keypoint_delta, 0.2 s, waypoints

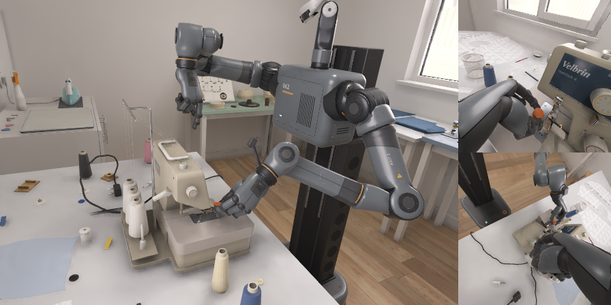R -132 244 907, -44 83 34, 54 55 -64, 0, tips 35 77 95, 30 110 121, 6 40 65, -13 38 60. L 4 443 681, -67 69 26, 22 -15 96, 6, tips 16 -31 123, 25 -63 125, 6 -45 64, -14 -43 56. Base. Camera 1312, 2 38 92, 100 -6 0

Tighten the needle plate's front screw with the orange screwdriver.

R500500500t500500500i500500500m500500500r500500500 L504500515487501468496499479t502489497i499511497m500500500r500500500 B500500500
